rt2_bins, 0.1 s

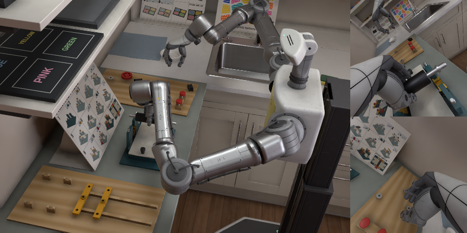R 569 -301 211, 0 0 -100, 100 1 0, 28, tips 15 28 134, 24 73 135, 7 73 135, -11 73 131. L 591 62 149, -1 0 -100, -1 100 0, 26, tips 15 -30 134, 25 -72 135, 6 -73 135, -11 -74 131. Base. Camera 282 1447 1235, 12 -79 -60, -98 -19 6

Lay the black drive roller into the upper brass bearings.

0 128 128 128 128 128 128 185 128 128 128 128 128 128 128 128 128 128 128 128 128 128 128 128 128 128 226 128 128 128 128 128 128 128 128 128 128 128 128 128 128 128
